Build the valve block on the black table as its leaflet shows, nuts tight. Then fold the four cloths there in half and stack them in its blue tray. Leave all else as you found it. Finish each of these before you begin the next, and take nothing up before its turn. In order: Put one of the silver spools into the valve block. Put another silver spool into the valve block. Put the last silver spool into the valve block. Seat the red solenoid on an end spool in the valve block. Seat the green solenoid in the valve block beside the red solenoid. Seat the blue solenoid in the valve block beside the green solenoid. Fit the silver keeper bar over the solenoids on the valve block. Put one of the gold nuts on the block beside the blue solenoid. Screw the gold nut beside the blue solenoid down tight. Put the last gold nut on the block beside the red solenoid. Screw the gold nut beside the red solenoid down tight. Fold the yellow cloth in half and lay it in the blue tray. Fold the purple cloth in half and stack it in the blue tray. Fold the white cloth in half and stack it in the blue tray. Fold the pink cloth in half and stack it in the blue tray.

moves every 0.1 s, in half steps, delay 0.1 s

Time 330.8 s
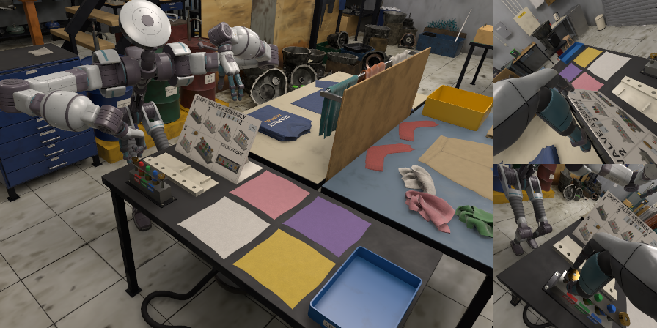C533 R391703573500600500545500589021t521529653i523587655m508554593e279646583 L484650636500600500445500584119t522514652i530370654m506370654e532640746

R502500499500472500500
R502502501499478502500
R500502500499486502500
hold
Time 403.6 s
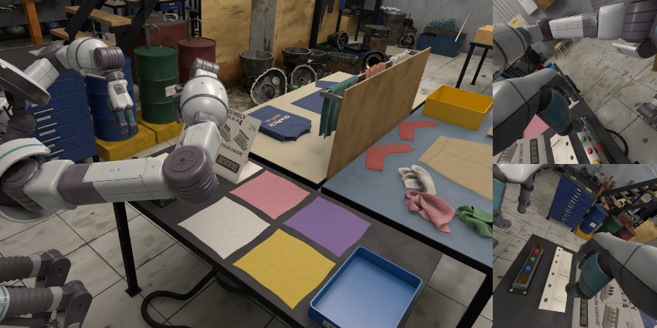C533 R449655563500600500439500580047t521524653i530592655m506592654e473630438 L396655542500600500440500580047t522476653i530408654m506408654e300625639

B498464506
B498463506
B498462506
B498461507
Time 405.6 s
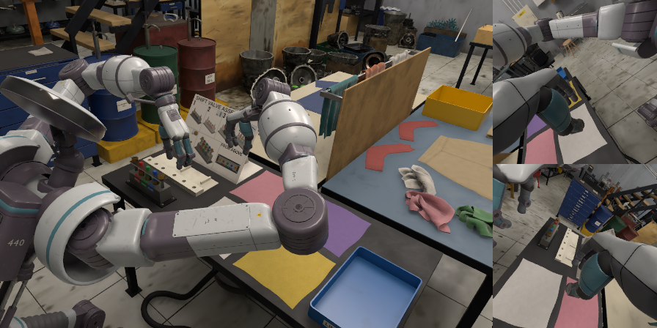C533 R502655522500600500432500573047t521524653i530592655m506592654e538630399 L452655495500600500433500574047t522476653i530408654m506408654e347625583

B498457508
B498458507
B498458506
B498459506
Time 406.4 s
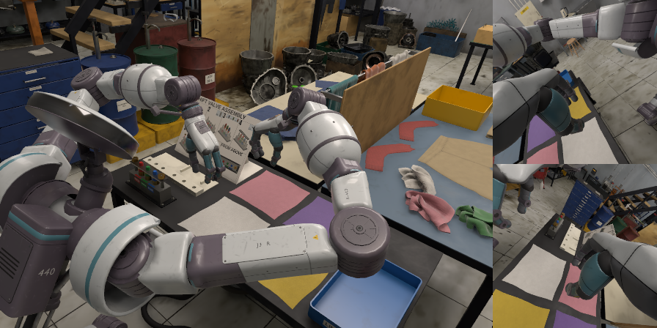C533 R525655507500600500429500571047t521524653i530592655m506592654e565630385 L475655478500600500430500571047t522476653i530408654m506408654e367625561

B498463506
B498465505
B498466506
B498467505
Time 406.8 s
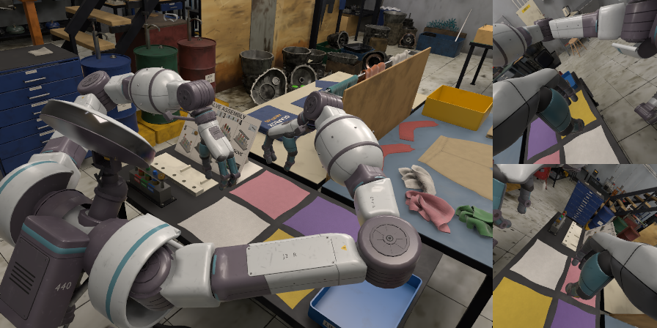C533 R535655500500600500428500569047t521524653i530592655m506592654e578630379 L486655471500600500428500570047t522476653i530408654m506408654e376625552

B498468505
B499470505
B499472505
B499473505
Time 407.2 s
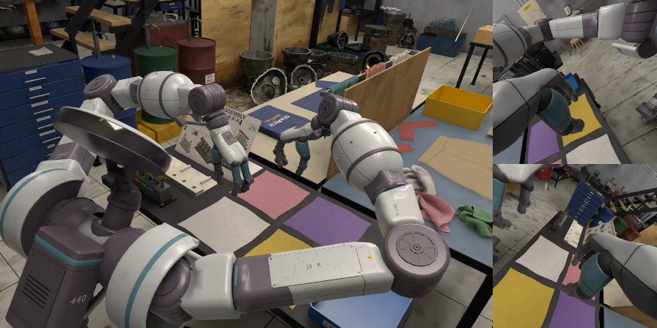C533 R544655495500600500427500568047t521524653i530592655m506592654e588630375 L496655464500600500427500569047t522476653i530408654m506408654e385625544

B498474504
B498476504
B499478503
B499479503
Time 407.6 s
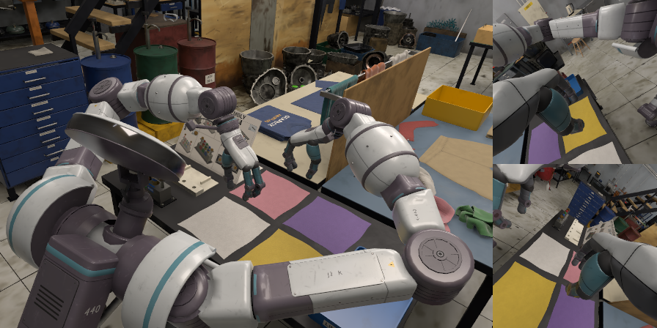C533 R550655491500600500426500568047t521524653i530592655m506592654e597630371 L502655460500600500427500568047t522476653i530408654m506408654e391625538

B499481503
B499483503
B499485503
B499486502
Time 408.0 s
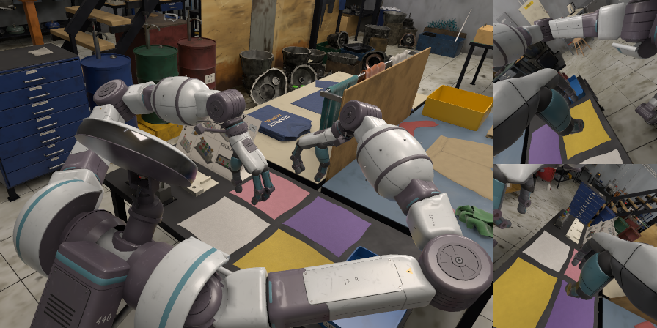C533 R557655487500600500426500567047t521524653i530592655m506592654e604630368 L509655456500600500426500567047t522476653i530408654m506408654e396625533

B499488502
B500490502
B500492502
B500494501
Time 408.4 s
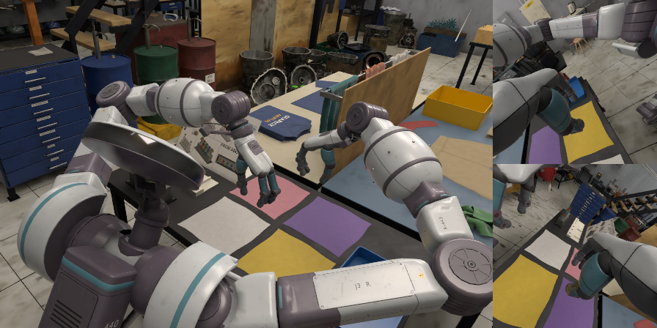C533 R560655485500600500425500566047t521524653i530592655m506592654e608630366 L513655454500600500426500567047t522476653i530408654m506408654e400625530

B500496500
hold
hold
hold
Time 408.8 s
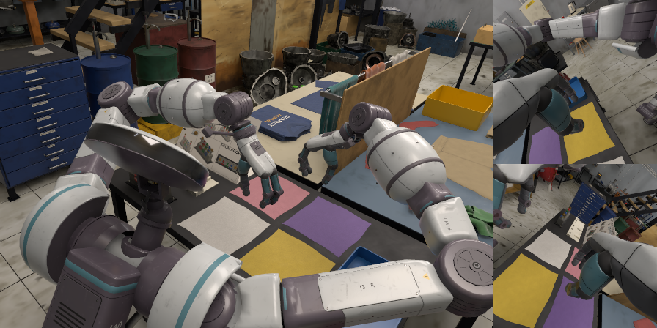C533 R562655484500600500425500566047t521524653i530592655m506592654e610630366 L514655453500600500426500567047t522476653i530408654m506408654e401625530

hold
R500508500 L502508501
R500518500 L504518499
R500534500 L507534498
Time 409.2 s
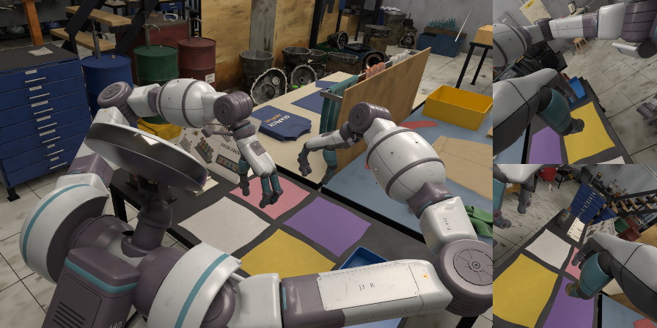C533 R561656485500600500425500566047t521524653i530592655m506592654e610630366 L514655453500600500425500567047t522476653i530408654m506408654e401625530

R502548501 L509548496
R501564502e505522491 L512564495e509522506
R499574502e505522489 L514572495
R500576500e505524491 L514576495
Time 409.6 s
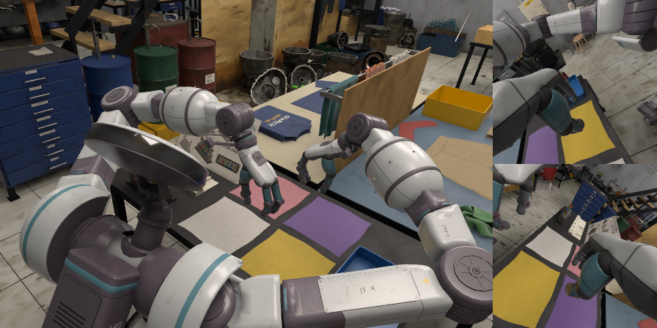C533 R562665485501600500425501566047t521524653i530592655m506592654e610634365 L516665452500600500426500567047t522476653i530408654m506408654e403629531

R500576500e505526489 L514576495
R502576501e505524491 L514576493
R499574502 L514576493
R499576502 L514576495
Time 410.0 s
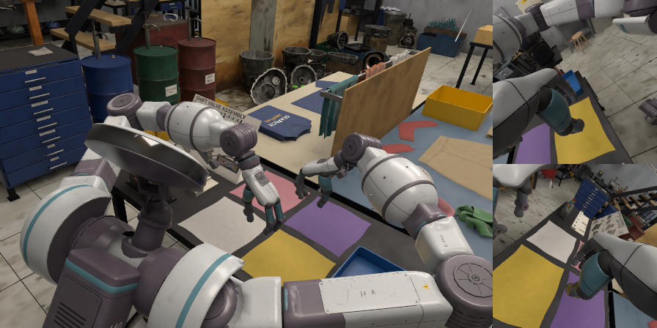C533 R562680485500600500425501566047t521524653i530592655m506592654e611639363 L519680451500600500426500567047t522476653i530408654m506408654e406636532

R500576500 L514578495e520538503
R500576500 L516576496e518532503
R500574500 L514574493
R500576500 L514574493500500500500
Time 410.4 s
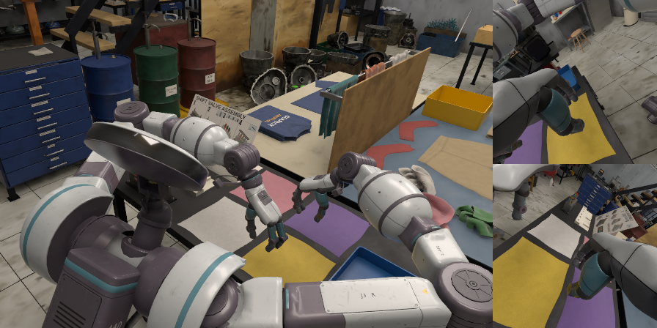C533 R562696485500600499425501566047t521524653i530592655m506592654e612644363 L522696450500600500426500567047t522476653i530408654m506408654e409643533

R499576502e503522497 L514576495
R501576502502502501500e501522502 L514576495
R501574502e503522503 L514574495e516536500
R500568500e501524502 L512570495e515532500
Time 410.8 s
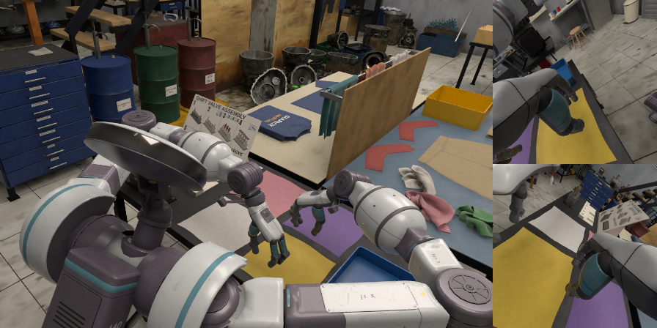C533 R562711486500600500425500567047t521524653i530592655m506592654e613649363 L525711449500600500426500567047t522476653i530408654m506408654e413652533

R500556500e500518506 L513556497
R499544498500500500500e500516506 L507544496
R500528500e499508502 L504526499
L502508501
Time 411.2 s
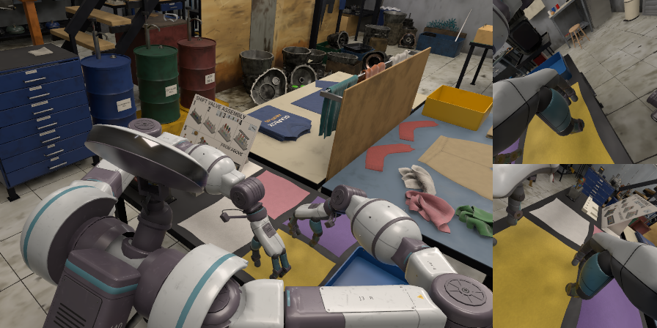C533 R561724485500600500426500567047t521524653i530592655m506592654e613653364 L527724448499600499426500567047t522476653i530408654m506408654e417659533

hold
R499504498
hold
hold
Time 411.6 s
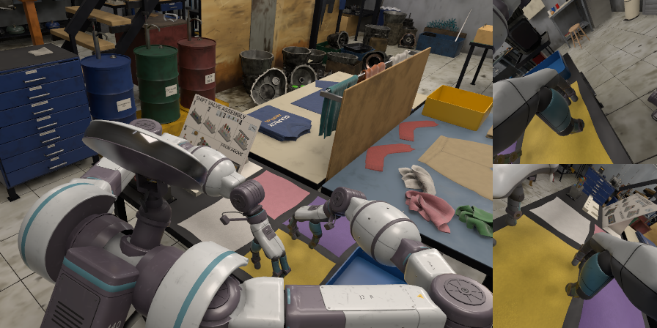C533 R562725485500600500426500567047t521524653i530592655m506592654e613653364 L527725448500600500426500567047t522476653i530408654m506408654e417658533

hold
hold
R500498500
hold
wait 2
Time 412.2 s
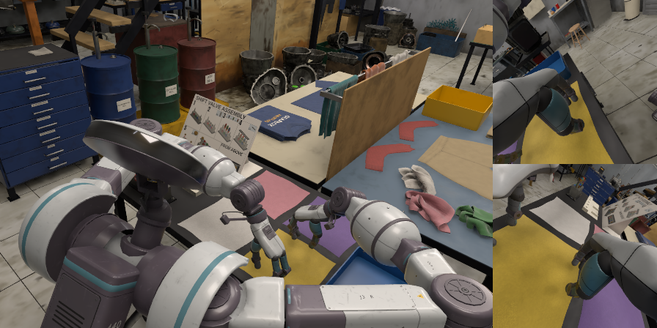C533 R562724486500600500426500567047t521524653i530592655m506592654e613653364 L527725448500600500426500567047t522476653i530408654m506408654e417658533

R502504501 L502504499
R504510501 L505510497
R506518500 L507518496
R504524499 L505524495
R502522501 L503522497
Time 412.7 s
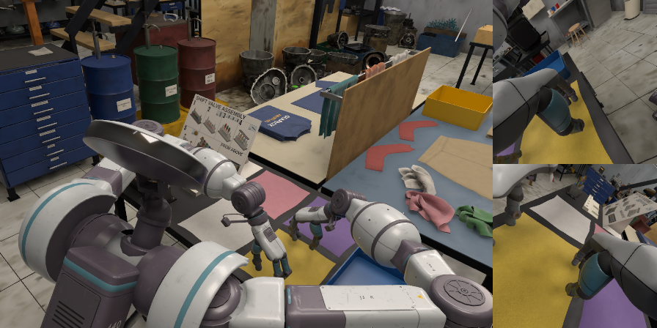C533 R562727486500600500426500567047t521524653i530592655m506592654e613654364 L528727448500600500426500567047t522476653i530408654m506408654e418659533

R500516500 L501516498
L500508500
R500502500
hold
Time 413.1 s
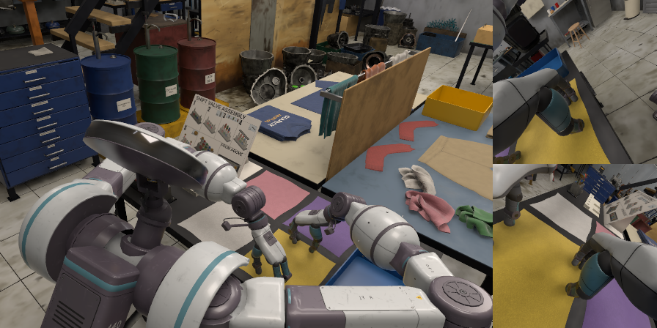C533 R563730486500600500426500567047t521524653i530592655m506592654e613655364 L528730447500600500426500567047t522476653i530408654m506408654e418662533

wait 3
R500502500 L500502500
R500506500 L500504500
R500508500 L500506500
R500508500 L500506500
R500506500 L500506500
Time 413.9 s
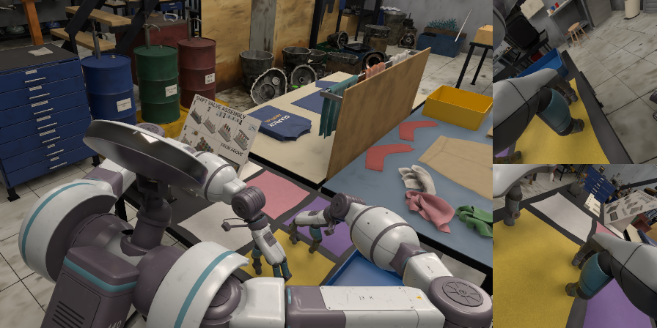C533 R563731486500600500426500567047t521524653i530592655m506592654e613656364 L528731447500600500426500567047t522476653i530408654m506408654e418662533

R500506500 L500506500
R500508500
R500510500
hold
hold
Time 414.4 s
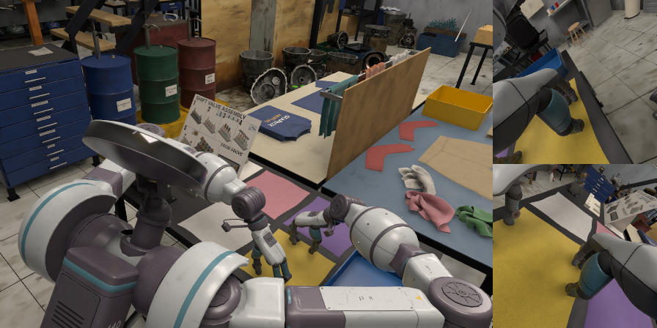C533 R562731486500600500426500567047t521524653i530591655m506592654e613656364 L528731447500600500426500567047t521476653i530408654m506408654e419662533

Rt500503500i500497500m500497500 Lt500497500i500503500m500503500
R502508501t500505500i500495500m500495500 Lt500495500i500504500m500505500
Rm500495500 Li500504500
Rt500505500i500495500m500495500 Lt500496500i500504500m500505500
Rt500504500i500495500m500495500 Lt500496500i500504500m500505500
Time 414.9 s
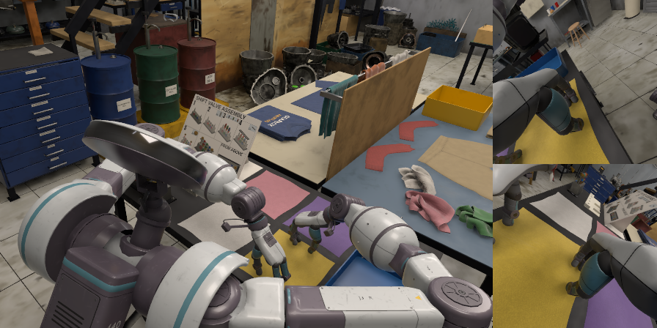C533 R562731486500600500426500567040t521527653i530588655m506587654e613656365 L528731447500600500426500567040t521473653i530412654m506413654e419662533

Rt500504500i500495500m500495500 Lt500496500i500504500
Rt500505500i500495500m500495500 Lt500496500i500504500m500505500
R501506498t500505500i500494500m500495500 Lt500495500i500504500m500505500
Rt500505500i500494500m500495500 Lt500495500i500504500m500505500
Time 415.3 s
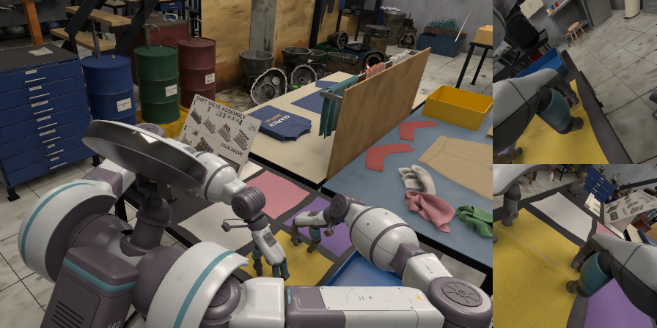C533 R562731486500600500426500567030t521531653i530583655m506581655e613656365 L528731447500600500426500567033t521471653i529417654m506419654e419662533

R502508501t500505500i500494500m500495500 Lt500495500i500504500m500505500
R502508501t500505500i500494500m500495500 Lt500494500i500504500m500505500
Rt500505500i500494500m500495500 Lt500494500i500504500m500505500
Rt500506500i500494500m500495500 Lt500493500i500504500m500505500
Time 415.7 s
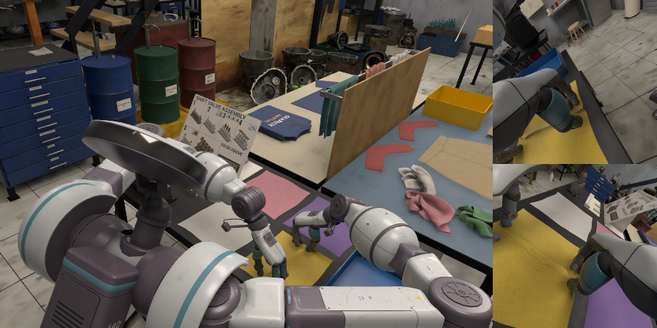C533 R562731486500600500426500567018t521536654i530576655m506574655e613656365 L528731447500600500426500567023t521467654i529422654m506425654e419662533

Rt500506500i500493500m500495500 Lt500493499i500504500m500505500
Rt500506500i500493500m500495500 L502506501t501493499i500504500m500505500
Rt500506500i500493500m500495500 Lt501493499i500505500m500505500
Rt500506499i500492499m500495499 Li500505500m500505500
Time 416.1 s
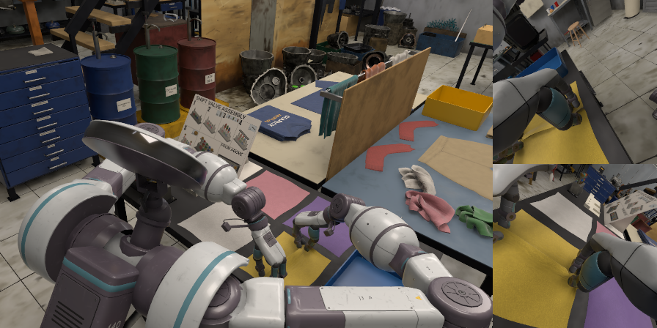C533 R562731486500600500426500567006t522542654i530569656m506568655e613656364 L528731448500600500426500567012t521461653i529427654m506431655e419662533

Rt500507499i500493498m500494499 Lt500495500i500505500m500505500
Rt500507499m500495500 Lt500496500i501505500m500505500
R500506500i500497499 Lt500496500i501505500m500505500
Rm500498500 Lt500494500i500505500
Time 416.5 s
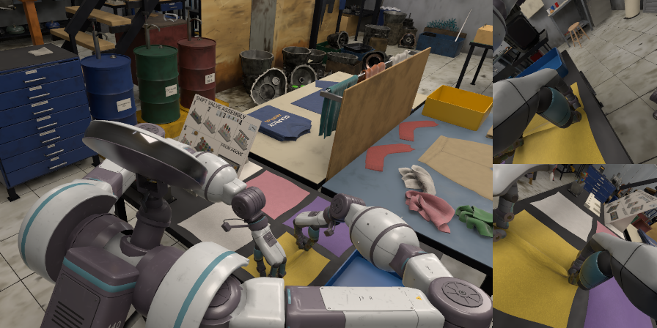C533 R563731485501600500426500567000t522546654i530563655m506562654e613656364 L528731447500600500426500567001t521457653i530433655m506437655e419662533

Rt501514495i499491497m500497498 Lt500494500i500505500
Rt503526490i499483493m500493496 Lt500493499i500505499
R502508501t504535484i498477489m501490494 Lt500491499
Lt500491497i499505498m500503498
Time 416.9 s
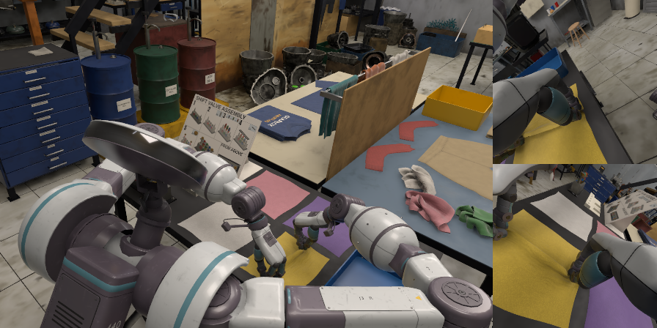C533 R562731486501600500426500567000t521552652i531561654m506559653e613656364 L528731448500600500426500567000t522455654i530437655m506439655e419662533

Lt502478492i499514494m500507496
R500508500 Lt504466486i498522490m501511494
Ri497479490 Lt505462483i498525488m501512493
Li497524489
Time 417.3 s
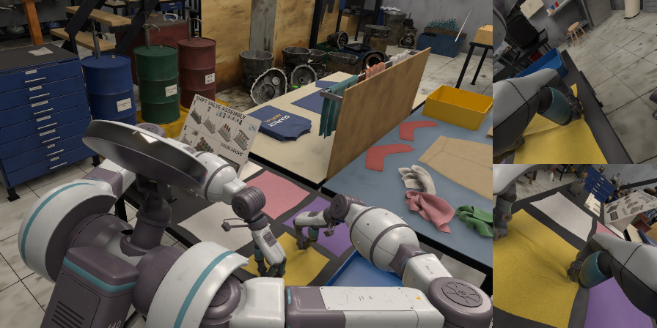C533 R563731486500600500426500567000t520553652i532561654m507558653e613656364 L528731448500600500426500567000t521453654i531438655m505439655e419662533

L502504501
Rt505529486i498478489 Lt506464484
R502506501 L502506501
hold
R500508500
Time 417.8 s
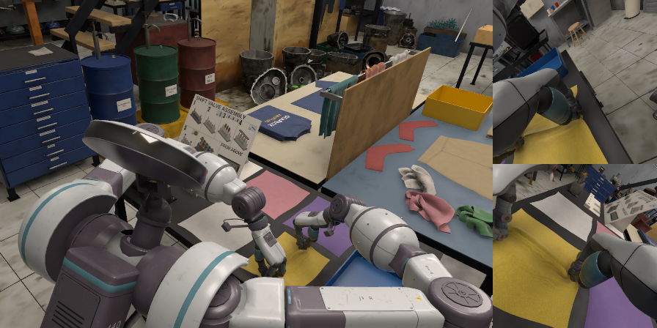C533 R562731486500600500426500567000t520553652i531561654m507559653e613656364 L529731447500600500426500567000t519453654i530439654m503440654e419662533

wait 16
R502504499 L500504500
R502498499 L500500500
R502488501 L500490500
R500478500 L500480500
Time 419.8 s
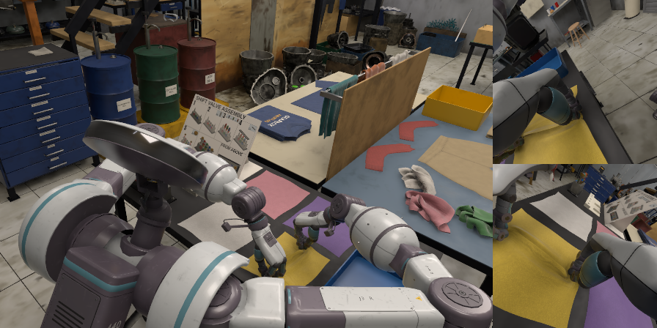C533 R563731486500600500426500567000t520553652i531562654m507559653e613656364 L529731447500600500426500567000t519453654i530439654m503440654e419662533

R500468500 L500470500
R500466500 L500468500
R500466500499500502500 L499468502
R500472500 L500472500
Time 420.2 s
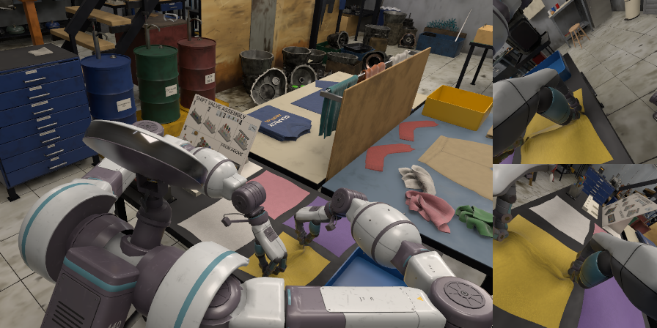C533 R563725486500600500426500567000t520553652i531562654m507559653e613655364 L529725447500600500426500567000t519452654i530439654m503440654e418660533

R500480500t503518493i498488494m500499498 L500480500
R500488500 L500490500
R500496500t504521492i498486493m500497498 L500496500
Rt505528487i498479490m500493496 Le500492500
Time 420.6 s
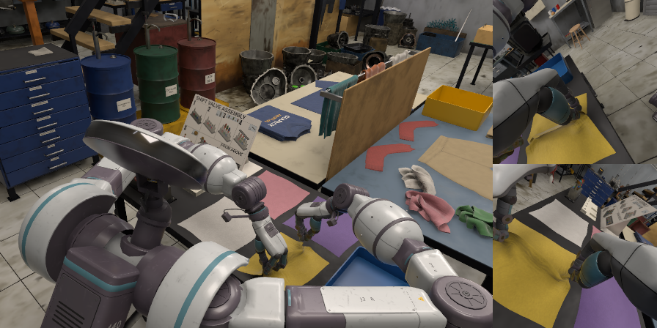C533 R563721486499600500426500567000t520554652i530564655m507561653e613654363 L528721447500600500426500567000t519452654i530439654m503440654e418658533

Rt504521490i499483492m499495497
R500500500t502511495i500490496m499499499
Rt501504497i499495497m499501500
Rt500498500i497500500m500503502
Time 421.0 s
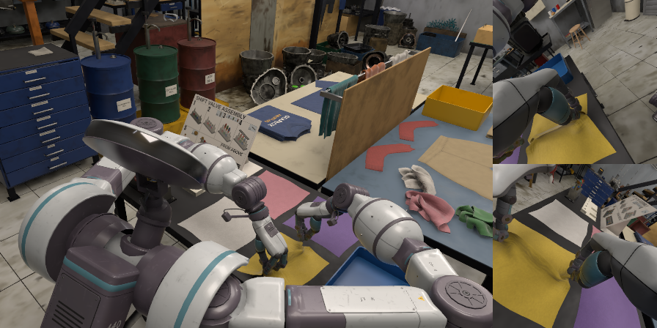C533 R563721486499600500426500567000t520555651i533563654m505561653e613654363 L528721447500600500426500567000t519452654i530439654m503440654e418657533

Rt500495500i499501500m499504502
R497500495t500488502i501508502m499511503
R492500490t500477502i501521502m498523503
R486500484t500471501i500527501m500524500
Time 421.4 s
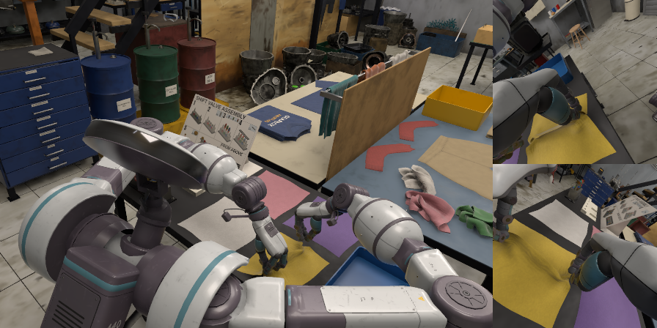C533 R562721485499600500426500567002t520546652i532569656m504569655e613654363 L528721447500600500426500567000t519452654i530439654m503440654e418657533

R479498478t500478500i499520500m502516499e500492485
R480498476i498513499m502512499
R481498478t501496500
R488500484t501499500i499502499
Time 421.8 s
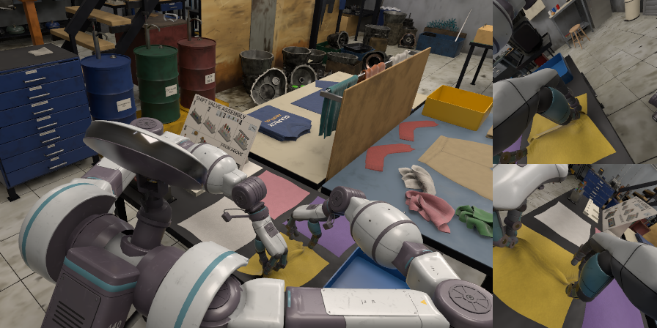C533 R559721481500600500426500567052t520521653i531594656m505592655e613653360 L528721447500600500426500567000t519452654i530439654m503440654e418657533

R494502492499500498500
R499504498t501501500
R498508499500500500500
R500512500t501501501
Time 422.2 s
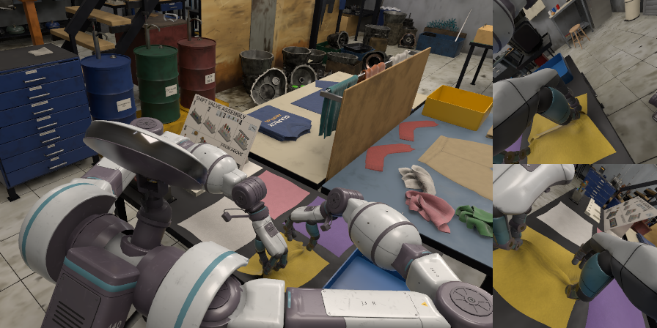C533 R557721479501600500426501567054t521521653i530595655m505595655e613653359 L528721447500600500426500567000t519452654i530439654m503440654e418657533

R500514500
R500518500m501500499
R500522500
R500524500
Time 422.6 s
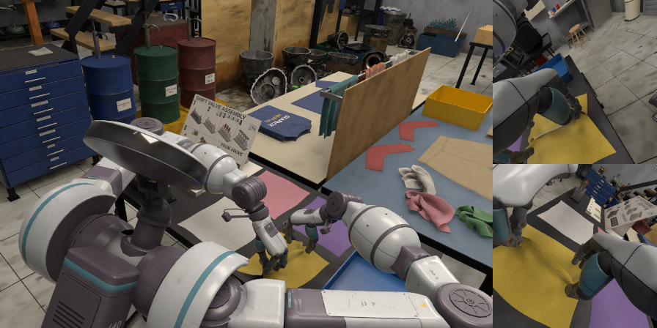C533 R557724479500600500426500567053t522521653i530595655m506595655e613654359 L528721447500600500426500567000t519452654i530439654m503440654e418657533

R500524500
R500524500
R500520500
R500512500
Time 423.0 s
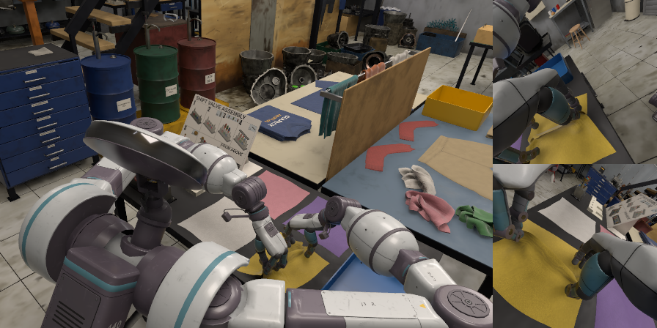C533 R557729479500600500426500567053t522521653i530595655m506595654e613656359 L528721447500600500426500567000t519452654i530439654m503440654e418657533

hold
hold
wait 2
R500502500
R500506500
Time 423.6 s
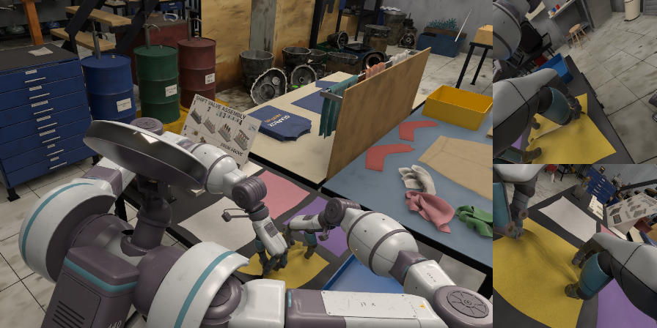C533 R557730479500600500426500567053t522521653i530595655m506595654e613657359 L528721447500600500426500567000t519452654i530439654m503440654e418657533

R500506500
R500506500
R500506500
Ri499500500
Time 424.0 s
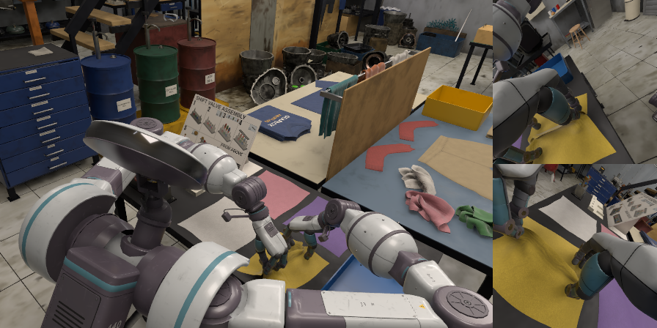C533 R557731479500600500426500567053t522521653i530594655m506595654e613657359 L528721447500600500426500567000t519452654i530439654m503440654e418657533

R502508501
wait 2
Rt500502500i500498500m500499501
R501506498t500505500i500494500m500496501
Rm500495500
Rt500505500i500494500m500494500
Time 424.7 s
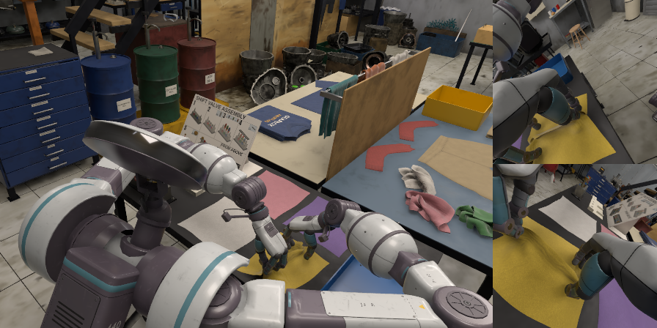C533 R557731479500600500426500567050t522522654i530593655m506593655e613657359 L528721447500600500426500567000t519452654i530439654m503440654e418657533

R502506501t500505500i500494500m500494500
Rt500505500i500494500m500495500
Rt500505500i500494500m500494500
Rt500506500i500494500m500494500
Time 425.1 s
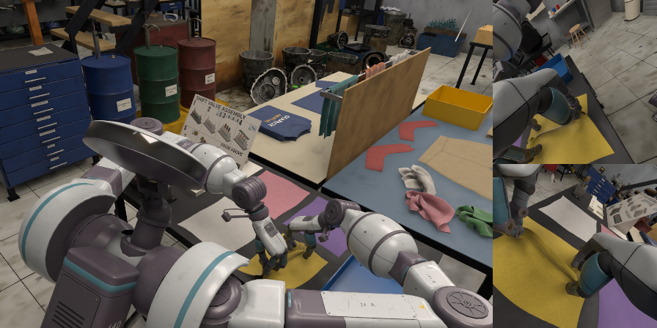C533 R557731479500600500426500567038t522527654i530585655m506586655e613657359 L528721447500600500426500567000t519452654i530439654m503440654e418657533

R500504500t500506500i500494500m500494500
Rt500507500i500494500m500494500
R500506500t500507500i500494500m500494500
Rt500507500i500494500m500494500
